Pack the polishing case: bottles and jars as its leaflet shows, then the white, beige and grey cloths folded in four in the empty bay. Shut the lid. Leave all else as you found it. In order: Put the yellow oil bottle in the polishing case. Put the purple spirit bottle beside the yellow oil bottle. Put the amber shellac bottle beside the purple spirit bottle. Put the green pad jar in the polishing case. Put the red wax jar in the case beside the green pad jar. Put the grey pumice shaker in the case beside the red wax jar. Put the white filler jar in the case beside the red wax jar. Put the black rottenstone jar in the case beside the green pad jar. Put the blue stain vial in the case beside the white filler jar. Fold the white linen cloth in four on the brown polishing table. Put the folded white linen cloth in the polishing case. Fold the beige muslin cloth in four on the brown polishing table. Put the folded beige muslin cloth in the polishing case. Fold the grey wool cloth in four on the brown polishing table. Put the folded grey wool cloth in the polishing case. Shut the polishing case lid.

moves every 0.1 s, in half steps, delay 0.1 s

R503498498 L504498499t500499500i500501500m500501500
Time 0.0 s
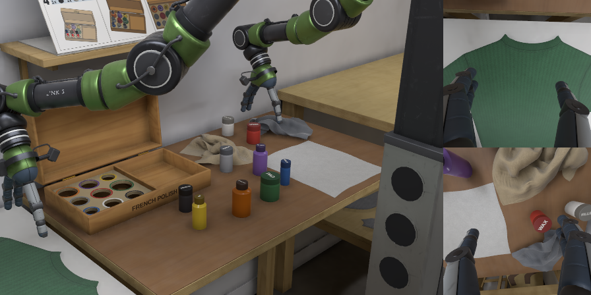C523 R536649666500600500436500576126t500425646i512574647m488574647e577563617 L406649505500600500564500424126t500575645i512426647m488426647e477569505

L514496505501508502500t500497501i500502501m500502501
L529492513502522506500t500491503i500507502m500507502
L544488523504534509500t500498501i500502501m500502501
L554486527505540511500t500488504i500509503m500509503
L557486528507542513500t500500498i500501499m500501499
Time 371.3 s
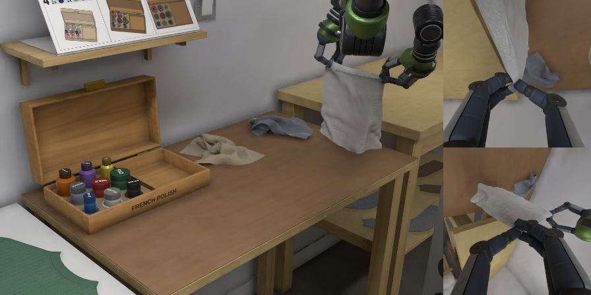C523 R622614639460560569429432518000t500498641i512505644m488507646e717570598 L588614680509594533408520466000t500503640i512493644m488494644e586571583

hold
hold
hold
R495510485493502505500 L487510491499500501500
R485522475488504510500 L478522480496500502500
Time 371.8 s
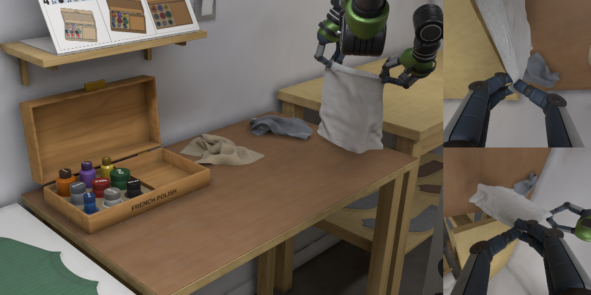C523 R622614639460560569429432518000t500498641i512505644m488507646e717570598 L588614680509594533408520466000t500503640i512493644m488494644e586571583

R472534466481506515500 L468534467492500503500
R464542459477508519500 L460540460490500502500
R459546456472514518500 L456544456489500503500
R459546456468518517500m500480489 L455546458489500503500
R457546458464522516500 L455546461492500503500
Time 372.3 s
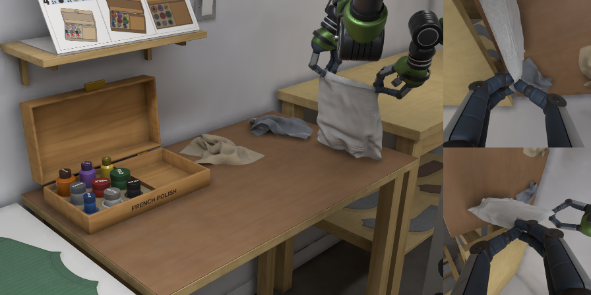C523 R616621634457564563437428530000t500498641i512504644m488507645e715572599 L582621674508596527408517465000t500503640i512493644m488494644e584573579

R457544458464522516500 L455546461492500503500
R457544458464524516500 L452546461492500503500
R457544458465524514500 L453546459492500503500
R457546458462524514500 L453546462492500503500
R457546458462524514500t500518489 L453544462492500503500
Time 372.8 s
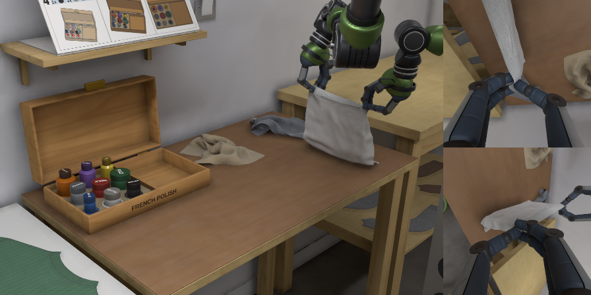C523 R607630626458574553452432556000t500498641i512504644m488507645e707576597 L573631666506598520408513464000t500503640i512493644m488494644e581576574

R459546459462524514500 L453544462492500503500
R459546459462524514500 L453544462492500503500
R460546458462524514500 L452546464490500505500
R460546458465524514500 L452544464490500505500
R460544458465526514500m500479489 L452544464492500503500
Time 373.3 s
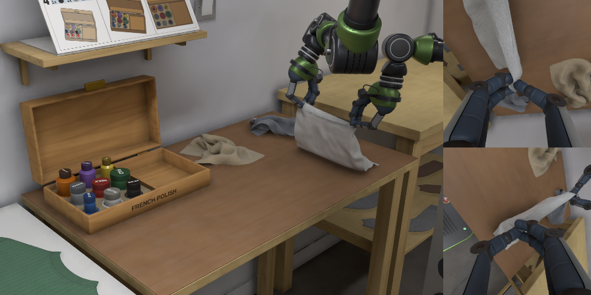C523 R597640618458582540470446579000t500499640i512505644m488507646e700579596 L564641658504599514408509463000t500503640i512493644m488494644e578578570

R459546456465526511500 L452544464493500502500
R456546456469530507500 L450546462494500503500
R454548455470534503500t500517489 L449546461494500503500t500484491m500517491
R453548454473536500500 L448546460
R454548452473538500500 L446544461496500502500
